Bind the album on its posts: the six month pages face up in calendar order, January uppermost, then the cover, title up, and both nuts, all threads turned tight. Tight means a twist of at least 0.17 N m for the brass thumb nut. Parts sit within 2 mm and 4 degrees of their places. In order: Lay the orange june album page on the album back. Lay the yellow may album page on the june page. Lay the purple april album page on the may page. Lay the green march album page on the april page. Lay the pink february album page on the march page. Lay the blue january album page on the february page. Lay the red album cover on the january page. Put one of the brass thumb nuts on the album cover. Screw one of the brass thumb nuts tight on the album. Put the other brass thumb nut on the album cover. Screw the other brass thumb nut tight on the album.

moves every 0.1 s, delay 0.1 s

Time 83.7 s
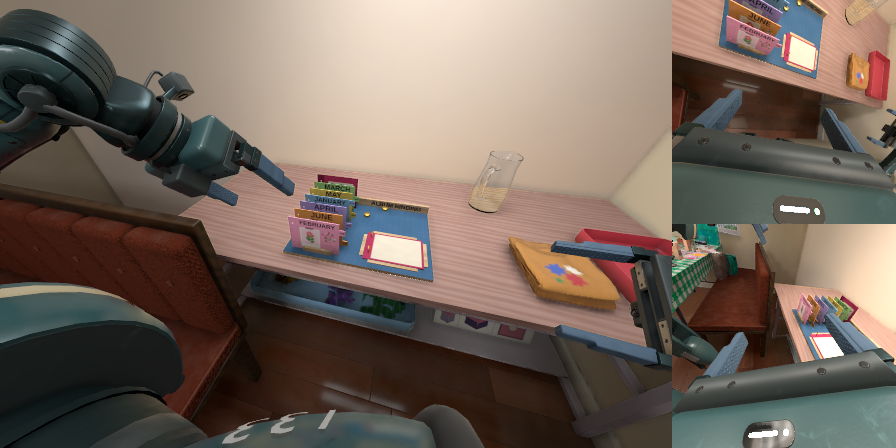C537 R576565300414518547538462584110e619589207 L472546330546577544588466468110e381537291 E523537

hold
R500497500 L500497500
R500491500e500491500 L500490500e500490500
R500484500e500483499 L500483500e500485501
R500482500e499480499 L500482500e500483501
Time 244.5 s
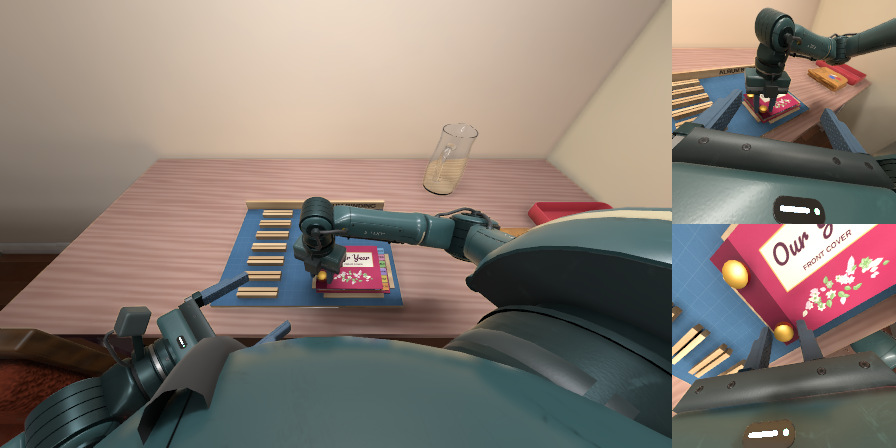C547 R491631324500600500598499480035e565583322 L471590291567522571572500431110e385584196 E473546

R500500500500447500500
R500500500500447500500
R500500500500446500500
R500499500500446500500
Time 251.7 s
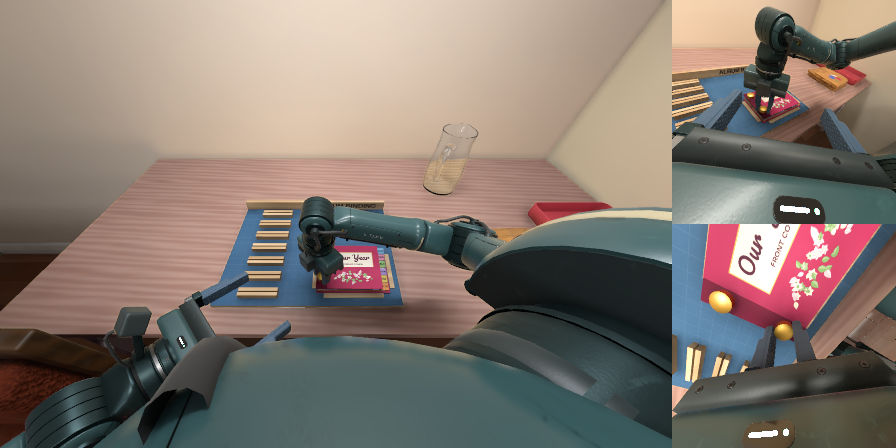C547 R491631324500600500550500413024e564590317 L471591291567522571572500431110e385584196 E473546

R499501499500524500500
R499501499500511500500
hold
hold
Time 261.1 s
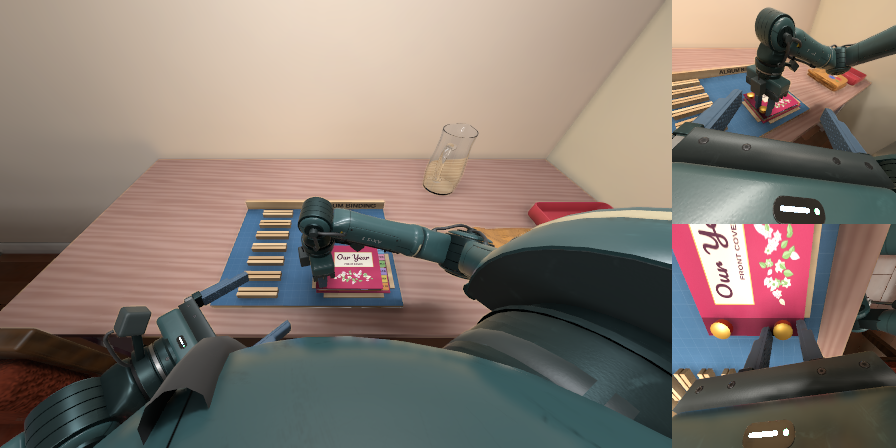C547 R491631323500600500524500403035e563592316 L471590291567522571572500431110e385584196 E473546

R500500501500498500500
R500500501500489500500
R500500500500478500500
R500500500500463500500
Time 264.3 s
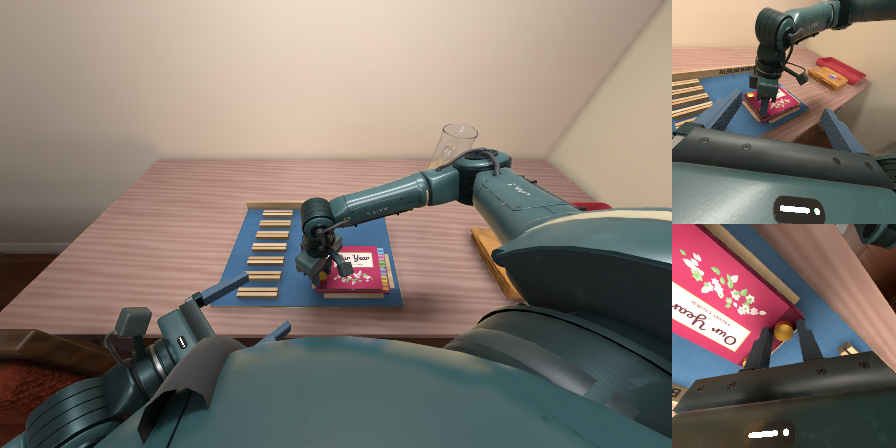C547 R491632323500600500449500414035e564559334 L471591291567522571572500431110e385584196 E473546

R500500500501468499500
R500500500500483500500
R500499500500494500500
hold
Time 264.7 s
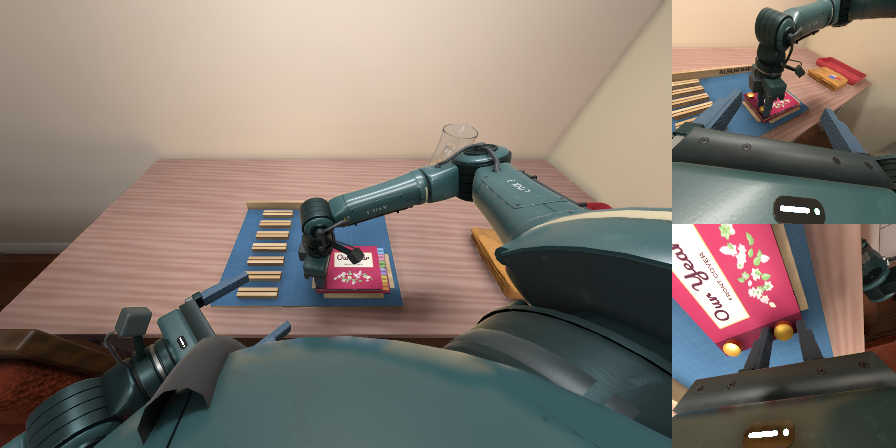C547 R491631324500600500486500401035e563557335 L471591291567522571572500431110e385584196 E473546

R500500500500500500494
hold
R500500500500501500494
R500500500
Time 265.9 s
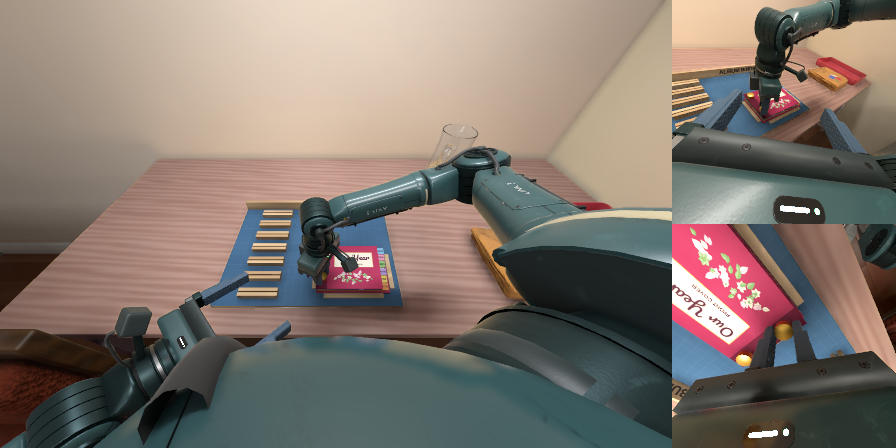C547 R491631324500600500438500421024e564560334 L471591291567522571572500431110e385584196 E473546

R500500500500555501500
R500500500500556501500
R499500499500557501500
R499500499499556501500
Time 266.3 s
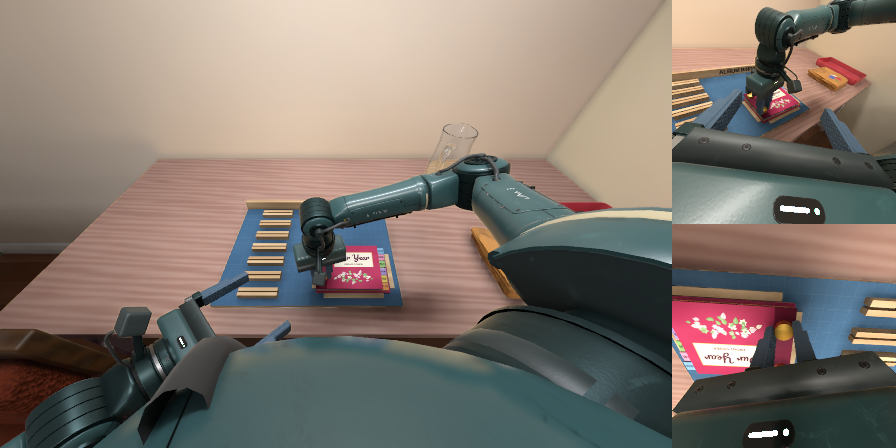C547 R491631324501600500400501491024e564563333 L471591291567522571572500431110e385584196 E473546

R499500500500556501500
R499500500500556501500
R499500500500556502500
R499500500500556502500
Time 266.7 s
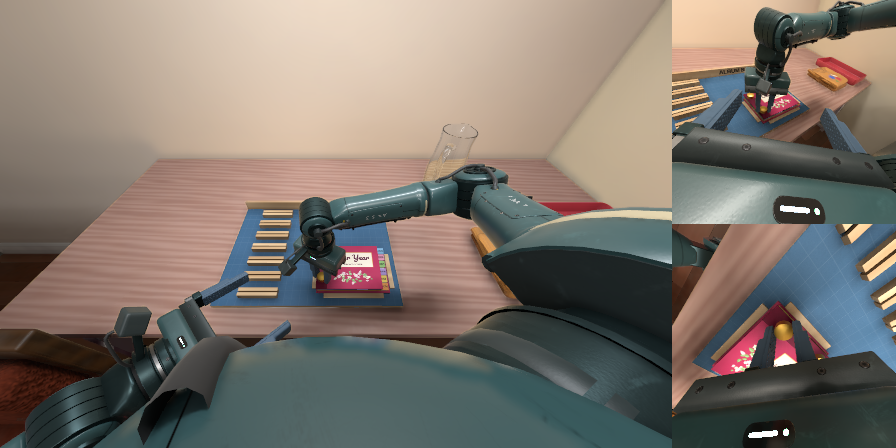C547 R491631324501600500418501558024e564566332 L471591291567522571572500431110e385584196 E473546

R499500500500556501500
R499500500501556501500
R498500500501556501500
R498501500500556501500
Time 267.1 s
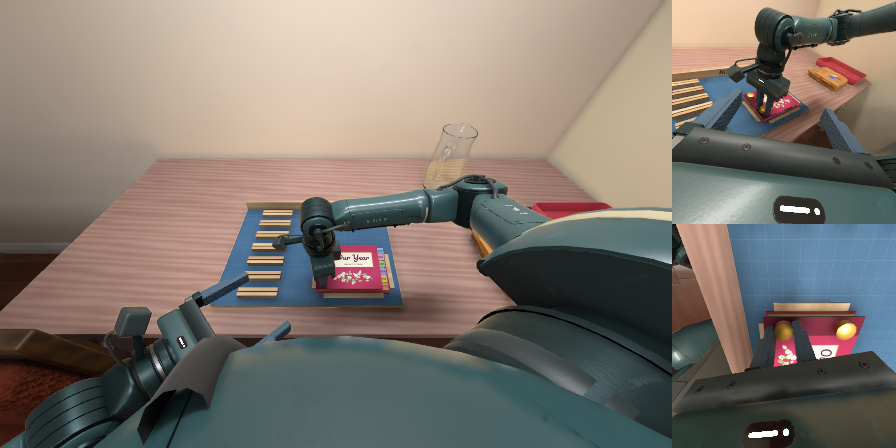C547 R491631323501600500496500600024e565572329 L471591291567522571572500431110e385584196 E473546

R498501500500556501500
R498500500501556501500
R498500500501556501500
R498501500500556501500
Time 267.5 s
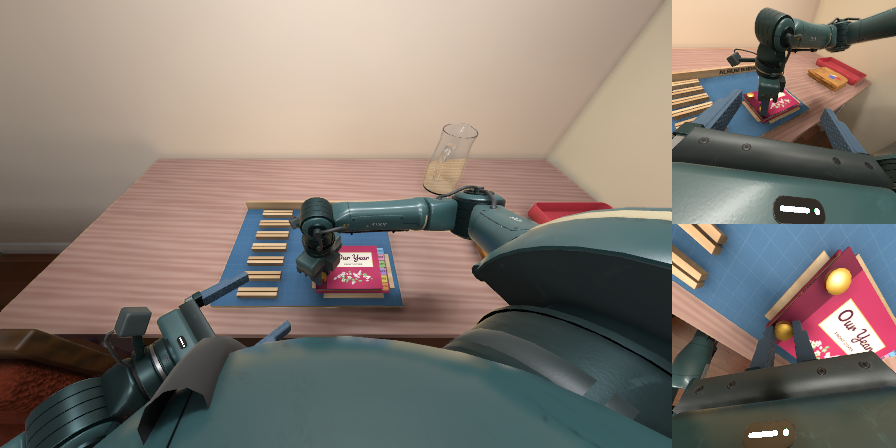C547 R491631323500600500563500578024e566575327 L471591291567522571572500431110e385584196 E473546

R498501500500556501500e499509495
R498501500500556500500
R498501500500556501500
R499501500500556501500
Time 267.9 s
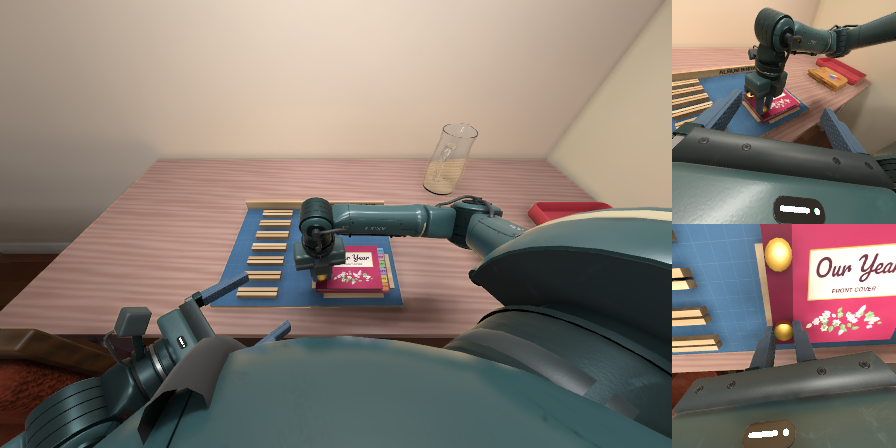C547 R491631323501600500600499508024e565580325 L471591291567522571572500431110e385584196 E473546

R499501500500555501500
R499501500500555501500
R499501500500554501500
R499501500500545501500
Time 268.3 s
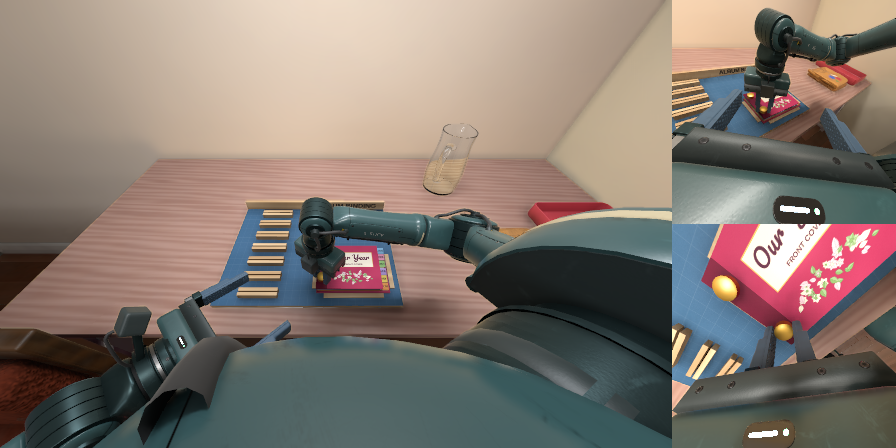C547 R491631323501600500568499427024e565587320 L471591291567522571572500431110e385584196 E473546

R499501500500533501500
R499501500500518501500
hold
hold
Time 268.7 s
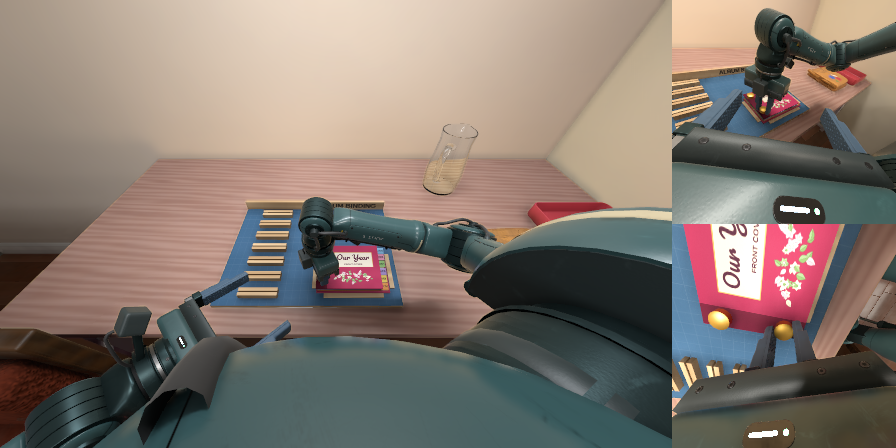C547 R491631323500600500542500409024e564589318 L471591291567522571572500431110e385584196 E473546

R499501500500499500511
hold
hold
hold
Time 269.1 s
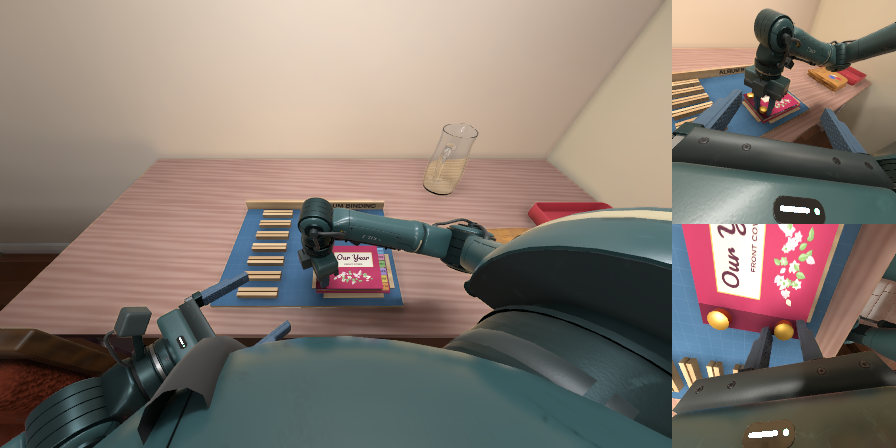C547 R491632323500600499542499409035e564589318 L471591291567522571572500431110e385584196 E473546

R500499500501498500500
R500499500500489500500
R500500500500476500500
R500500500500461500500
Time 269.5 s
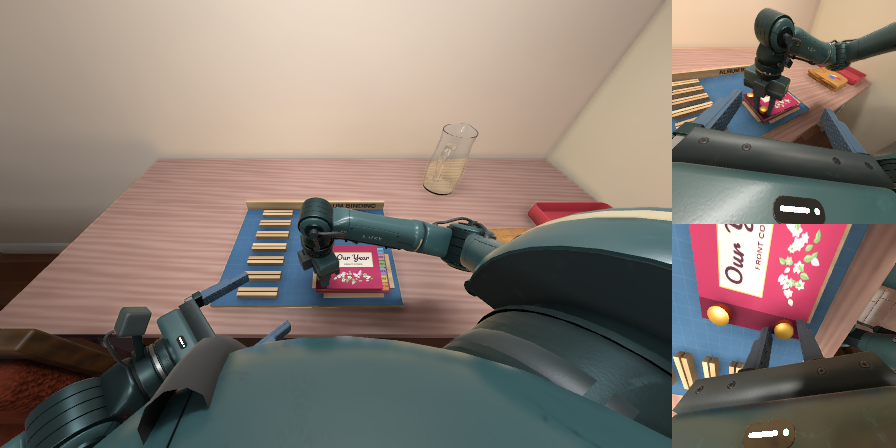C547 R491631323500600500556500417035e564588319 L471591291567522571572500431110e385584196 E473546

R500500500500450500500
R500500500500445500500
R501500500500444500500
R501500500500444500500
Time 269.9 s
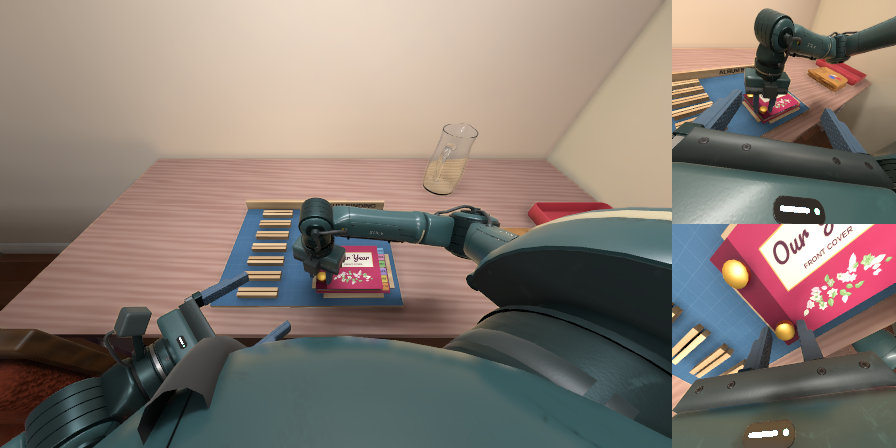C547 R491632323500600500595500469035e565584322 L471591291567522571572500431110e385584196 E473546

R500500500500443500500
R500500500500444500500
R500500500501445500500
R500500500501444500500
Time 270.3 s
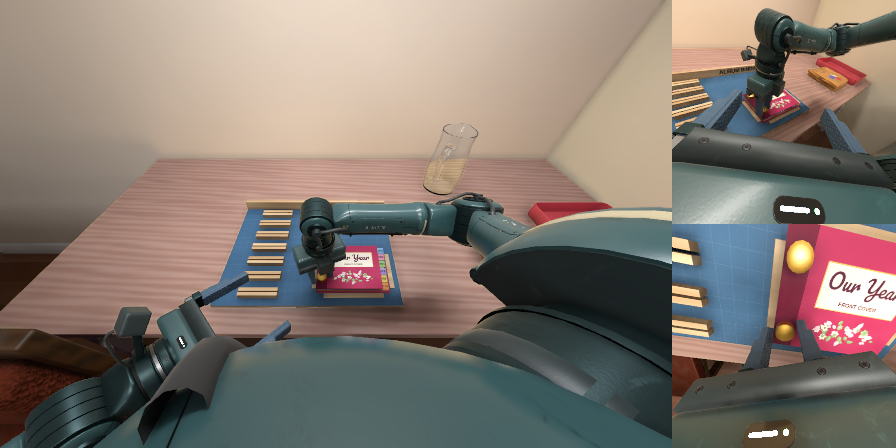C547 R491632323500600500582500557035e566577326 L471591291567522571572500431110e385584196 E473546

R500500500500444499500
R500500500500444499500
R500500500500444500500
R500499500500444500500
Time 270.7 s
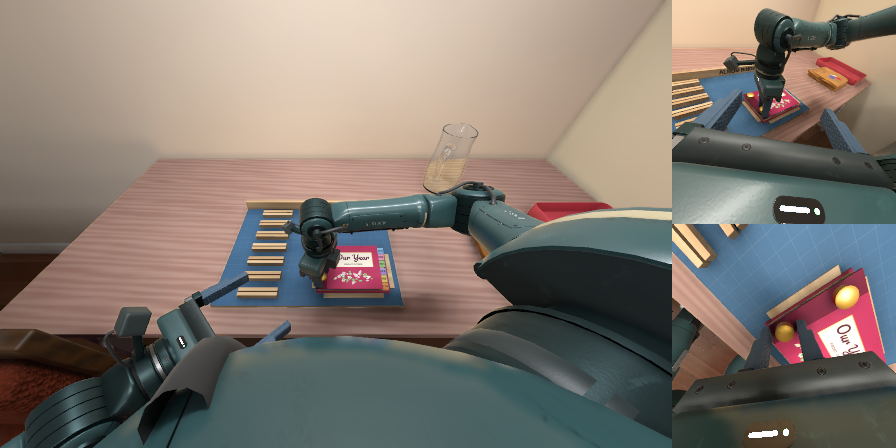C547 R491632323500600500524500597035e565574328 L471591291567522571572500431110e385584196 E473546

R500499500500444500500
R500500500500444500500
R501500501500444499500
R500500501500444499500
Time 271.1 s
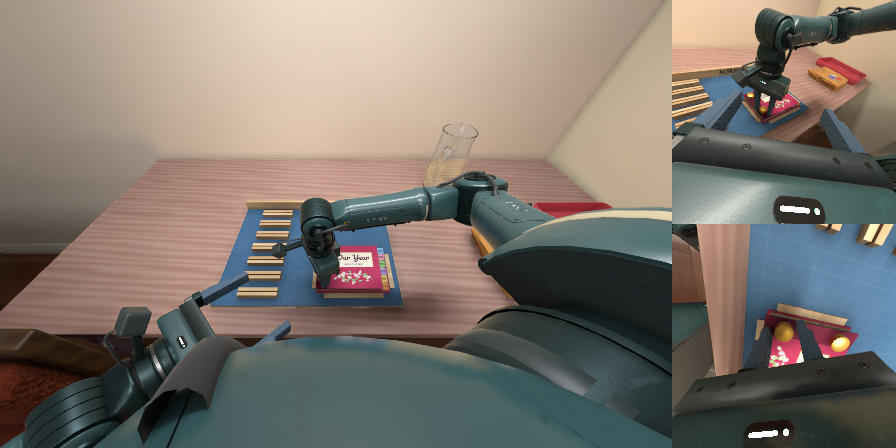C547 R491631323500600500445500584035e565569330 L471591291567522571572500431110e385584196 E473546

R500500500500444500500
R500500500500443500500
R501500500500444500500
R500500500500444500500
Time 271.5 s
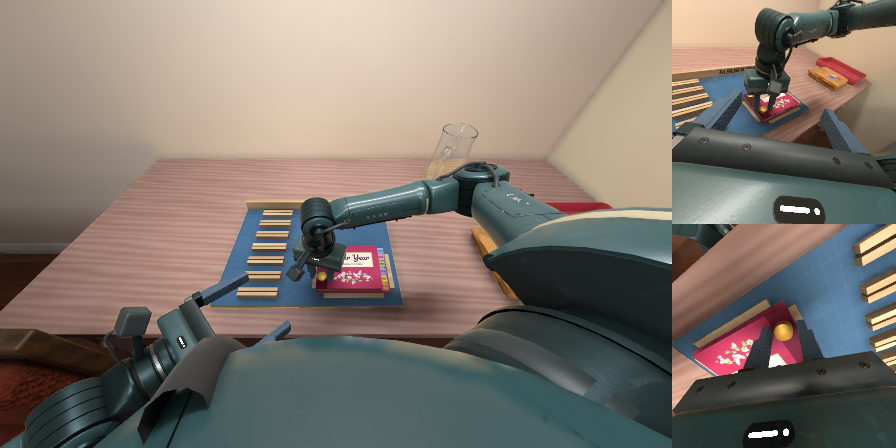C547 R491631324500600500401500517035e565565332 L471591291567522571572500431110e385584196 E473546

R500500500501445500500e497489504
R500500500501444499500
R500500500500444499500
R500500500500444499500
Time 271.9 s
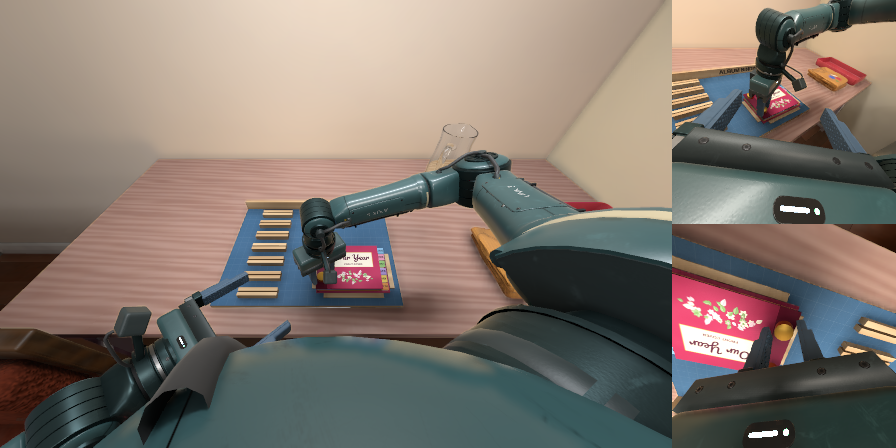C547 R491631324500600500420500440035e564561334 L471590291567522571572500431110e385584196 E473546

R500500500500446500500
R500500500500455500500
R500500500500467500500
R500500500500482500500
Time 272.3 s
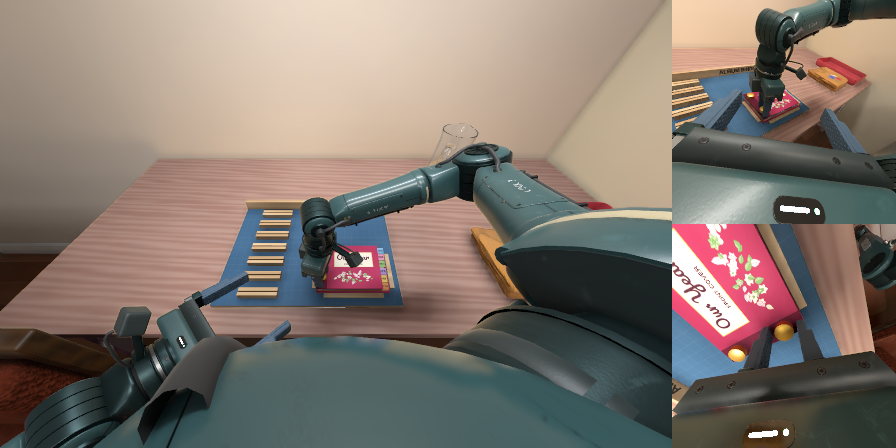C547 R491631324500600500482500402035e563557335 L471590291567522571572500431110e385584196 E473546

hold
hold
R500500500500501500494
hold
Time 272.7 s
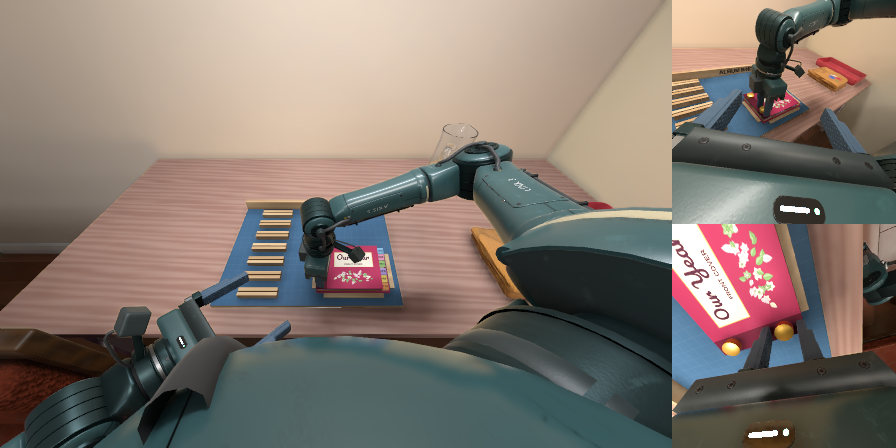C547 R491631324499600500488500401030e563557335 L471590291567522571572500431110e385584196 E473546

R500500500500500500494
hold
R500500500500500500494
hold
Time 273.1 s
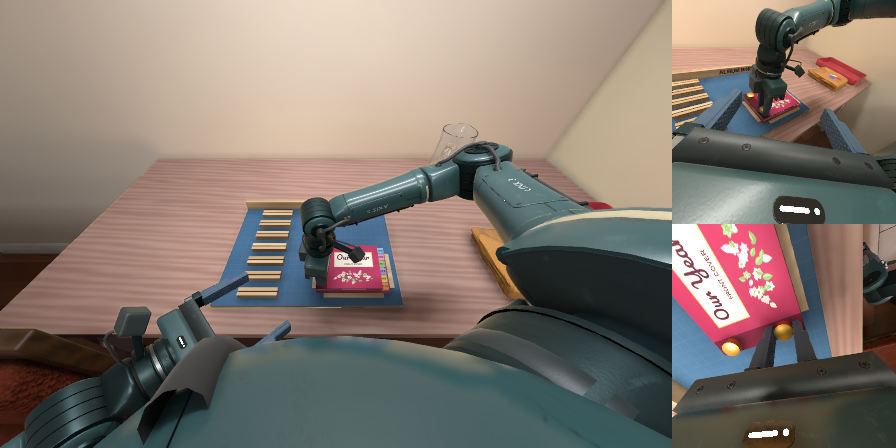C547 R491631323499600500488500401024e563557335 L471590291567522571572500431110e385584196 E473546

R500500500500502500500
R500500500500511500500
R500500500500523500500
R500500500500538500500
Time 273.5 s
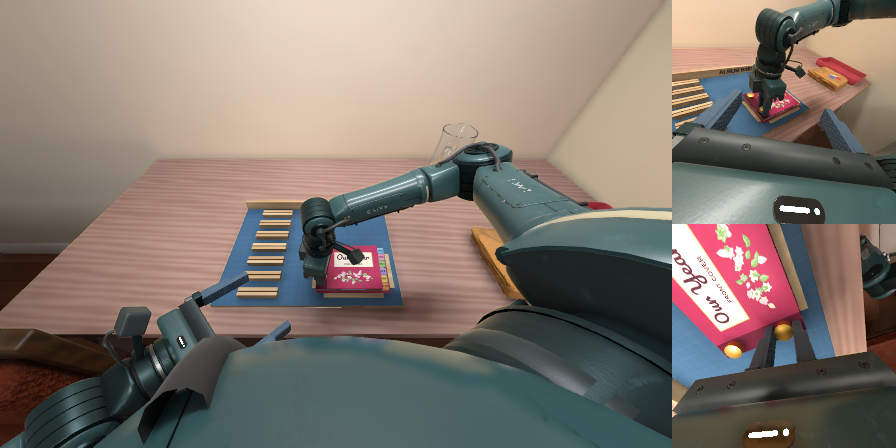C547 R491631323500600500477500403024e563557335 L471590291567522571572500431110e385584196 E473546

R500500500500550500500
R500500500500555500500
R500500500500556500500
R500500500500556501500e501505498
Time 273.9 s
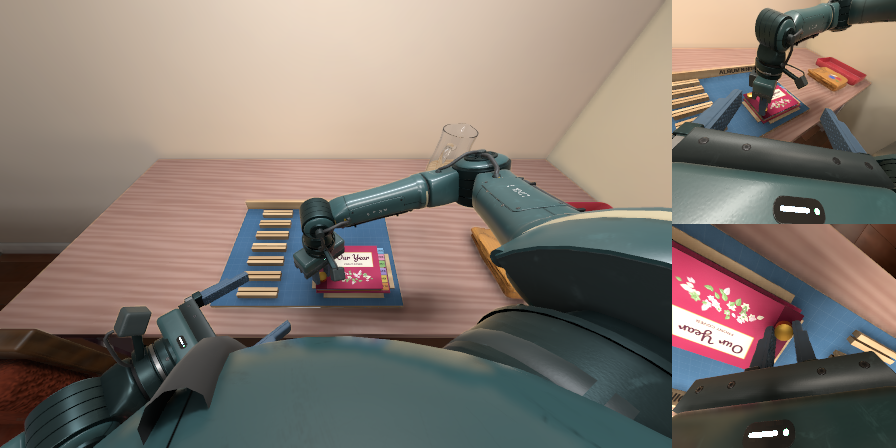C547 R491631324500600500413500450024e564561333 L471590291567522571572500431110e385584196 E473546

R500500500500556501500
R499500500500556501500
R499500500500556501500
R499500500500556501500
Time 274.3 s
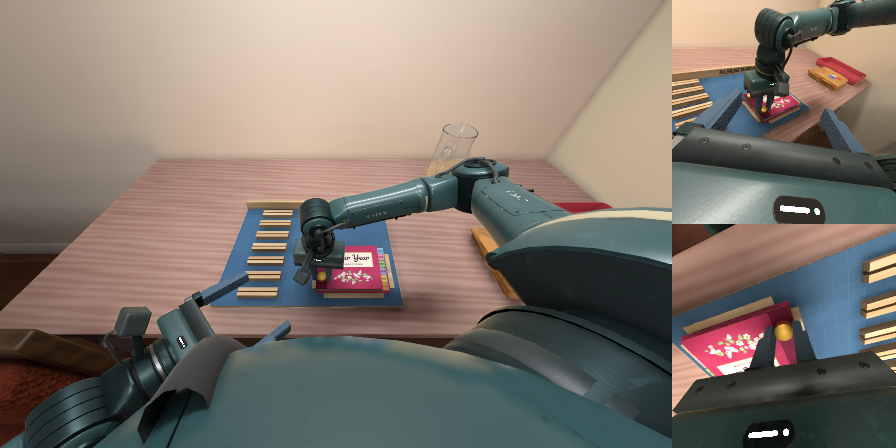C547 R491632324501600500404501529024e564564332 L471591291567522571572500431110e385584196 E473546

R499500500500556502500
R499500500500556502500
R499500500500556502500
R499500500500556501500
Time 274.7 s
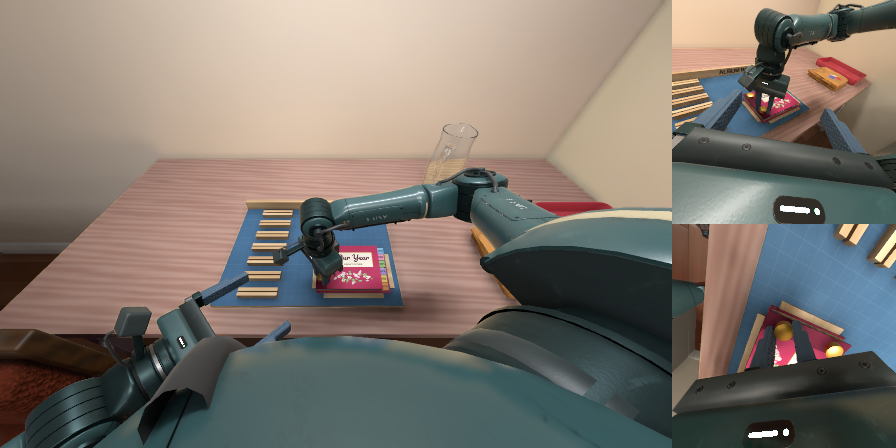C547 R491632323501600500446501584024e565568331 L471591291567522571572500431110e385584196 E473546

R499500500500557501500
R499500500501556501500
R498500500500557501500
R498500500500557501500
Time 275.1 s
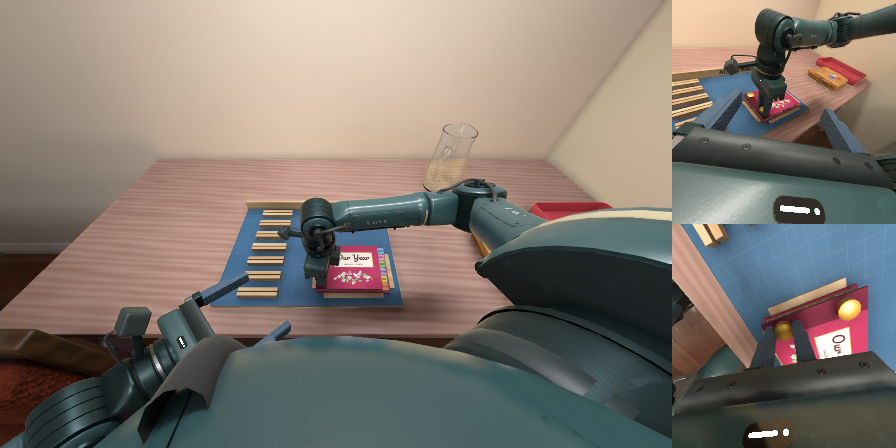C547 R491632323500600500534500594024e566573328 L471591291567522571572500431110e385584196 E473546

R498500500500556500500
R499500500500556500500
R499500499500557501500
R499500499500557501500
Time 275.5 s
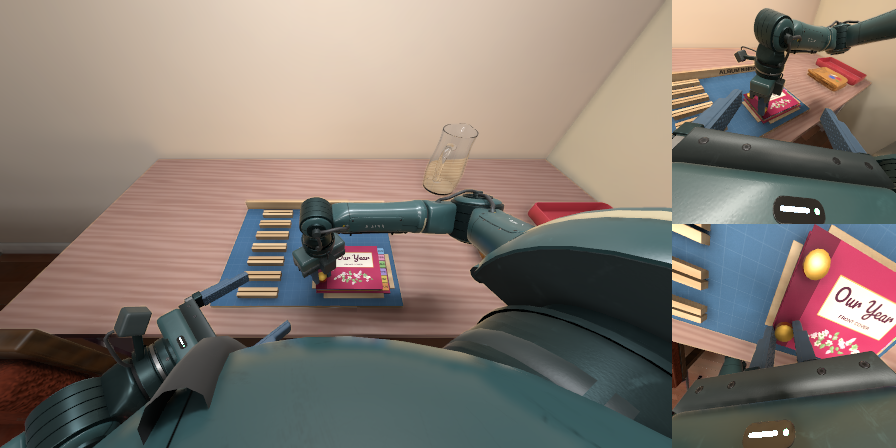C547 R491632324500600500587500549025e566577326 L471591291567522571572500431110e385584196 E473546

R499500499500557500500
R499500499499557500500
R498500499500557501500
R498500499500557501500
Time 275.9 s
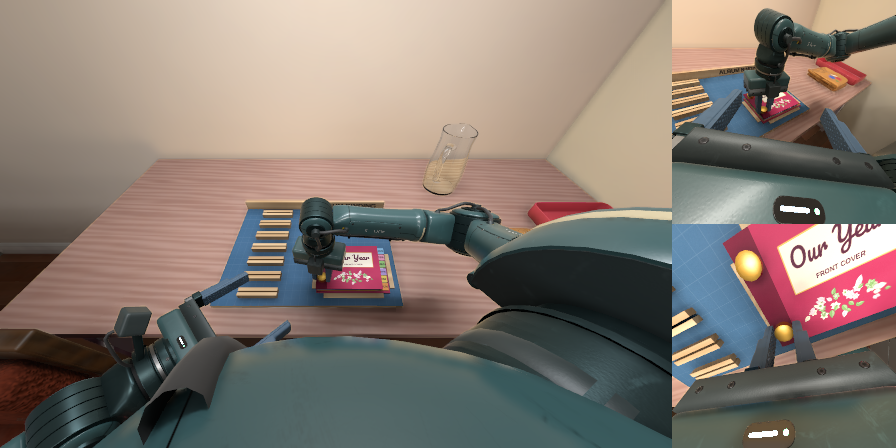C547 R491632324501600500592499461025e565584322 L471591291567522571572500431110e385584196 E473546

R498501499500556501500
R499501500500546501500
R499501500500534501500
R499501500500519500500
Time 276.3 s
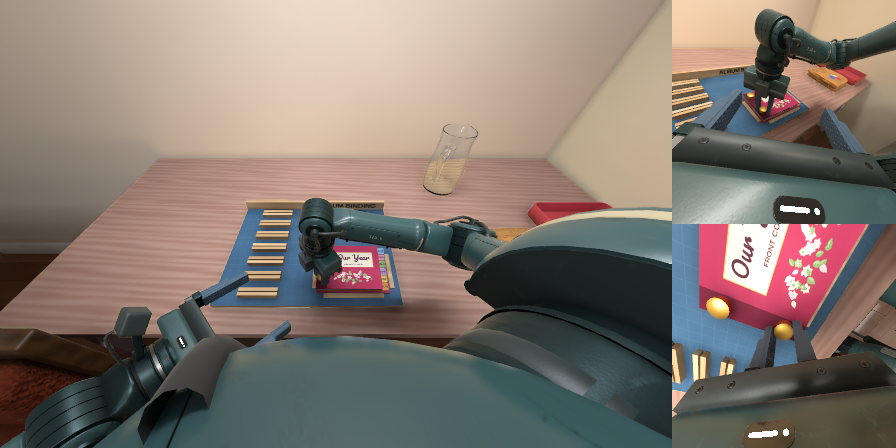C547 R491632324500600500554500416025e564588319 L471591291567522571572500431110e385584196 E473546

hold
hold
hold
R500500500500506500500
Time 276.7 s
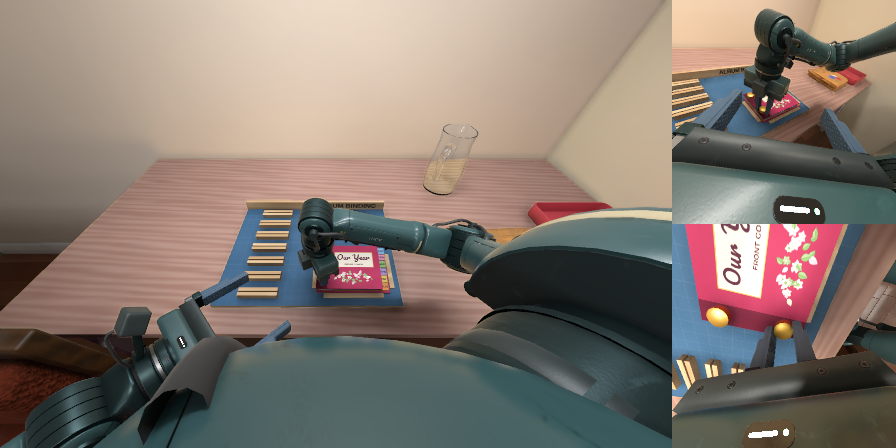C547 R490632323500600500544500410024e564590318 L471591291567522571572500431110e385584196 E473546

R500500500500511500500
R500500500500514500500
R500501500500513500500
R501501499500508500500
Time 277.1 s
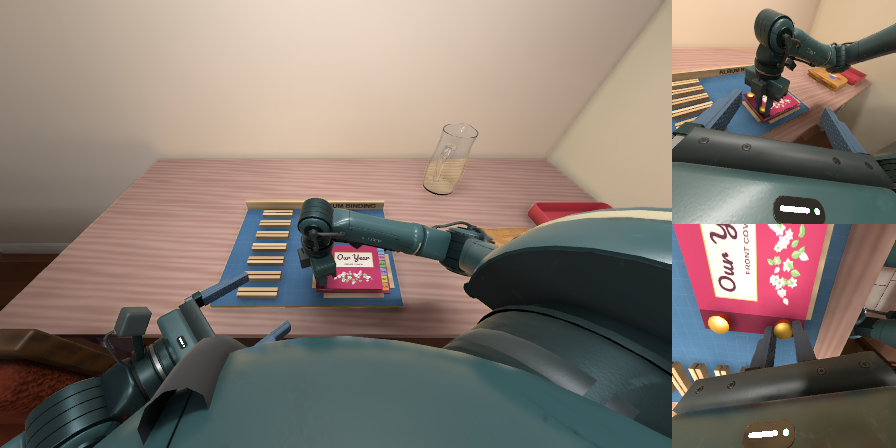C547 R490632324500600500531500405024e564591317 L471591291567522571572500431110e385584196 E473546

hold
R501500499500501500504
hold
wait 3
R500500500500500500516
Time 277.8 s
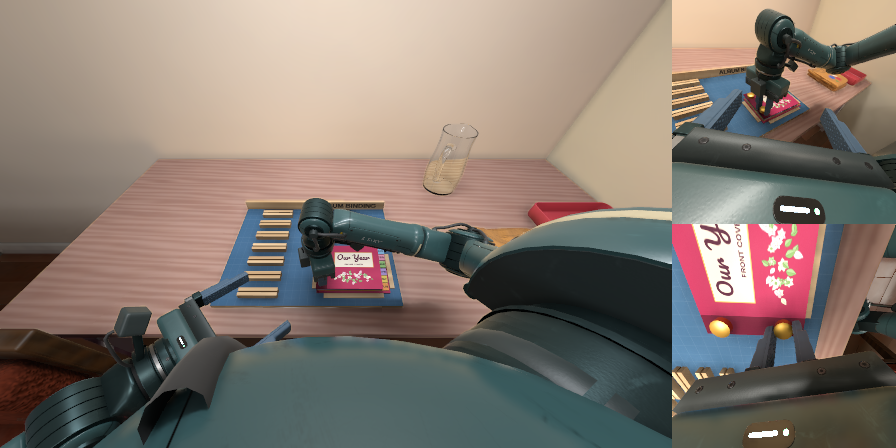C547 R490632323500600500526500404024e564591316 L471591291567522571572500431110e385584196 E473546

hold
R500500500
hold
R500498500
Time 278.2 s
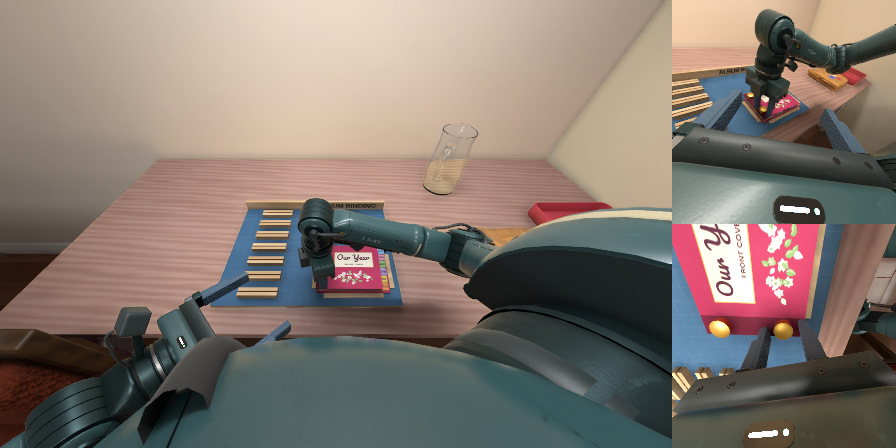C547 R490632323500600500526500403040e564591316 L471591291567522571572500431110e385584196 E473546

R500493500500498500500
R502485500500495500500
R505478501501492500500
R513475503503490499530
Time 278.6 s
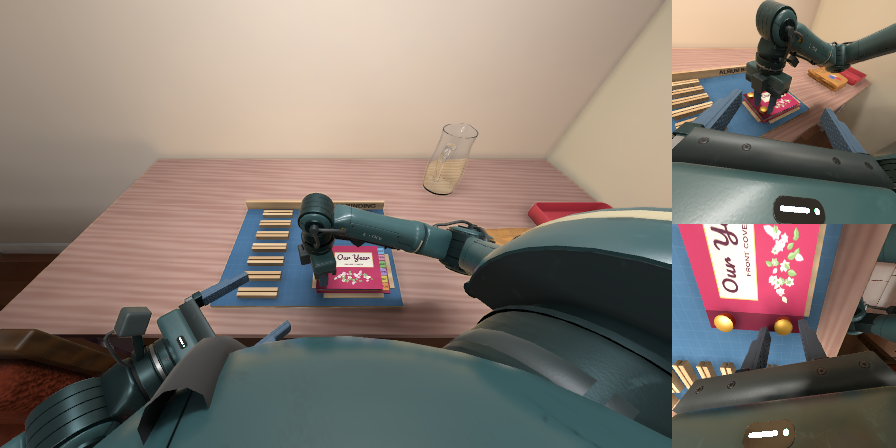C547 R491626324500600501532501405040e564589318 L471591291567522571572500431110e385584196 E473546

R524476506505488498500
R536478509508487498500
R544481511510486497500e544474501
R548482512511485497500
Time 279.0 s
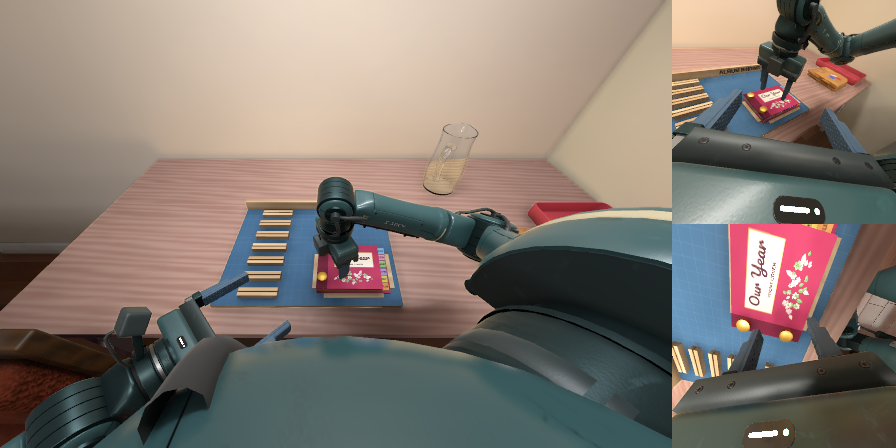C547 R503617327501600510547508412067e572584320 L471591291567522571572500431110e385584196 E473546

R548483512511485497500
R548483512511485497500
R545483512511486497500
R537486510509489498500
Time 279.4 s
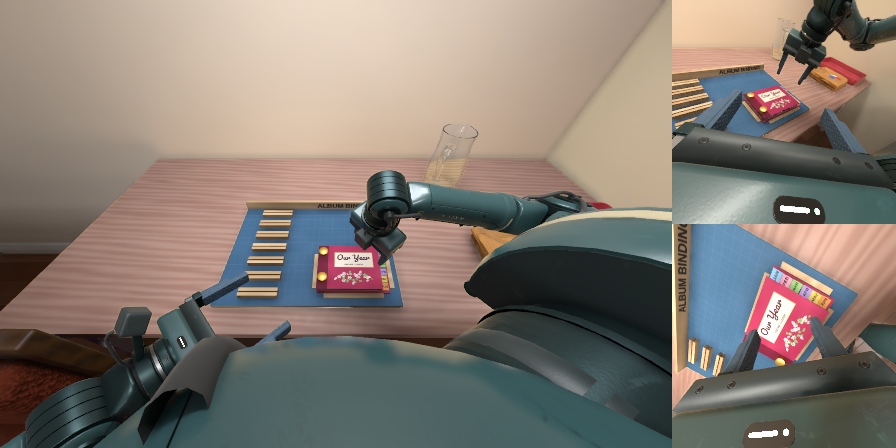C547 R523610332501597526566519427070e594570316 L471591291567522571572500431110e385584196 E473546

R527490507506492498500
R515494504503496499500
R506498501501498499500
hold
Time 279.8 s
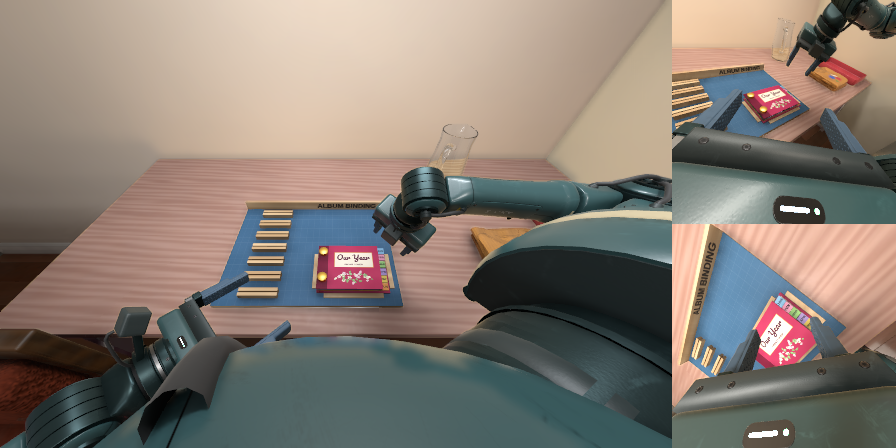C547 R533606334500594534573523436070e607556309 L471591291567522571572500431110e385584196 E473546

R500501500500500500500
hold
hold
hold
